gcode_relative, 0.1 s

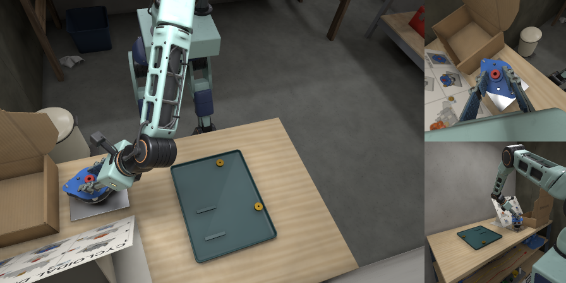R 522 -312 114, -29 -62 -73, -90 44 -1, 41. Base. Camera 905 -142 806, -51 21 -83, 27 96 8

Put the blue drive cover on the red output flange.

G91 G1 X0.2 Y2.3 Z7.3 A-0.3 B0.5 C0.5 S51.7
